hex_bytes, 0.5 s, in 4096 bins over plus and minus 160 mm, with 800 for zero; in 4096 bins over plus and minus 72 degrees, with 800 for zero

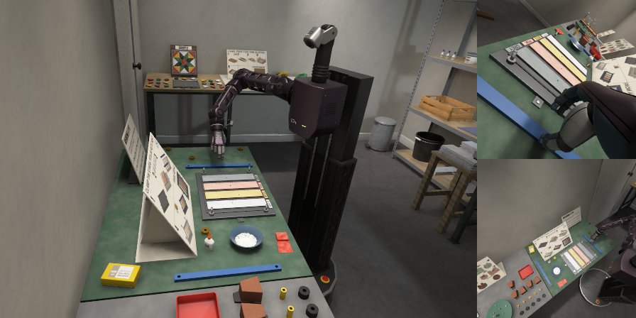R -41 698 1373, 0 100 0, 17 0 -99, 38, tips 13 14 105, 20 64 106, 5 65 105, -9 34 55, -17 33 50. Base. Camera 765, 3 46 89, 100 -7 0

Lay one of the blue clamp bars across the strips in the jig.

803805A6F80080080087D800800800800800800800800800800800800800800800800800800
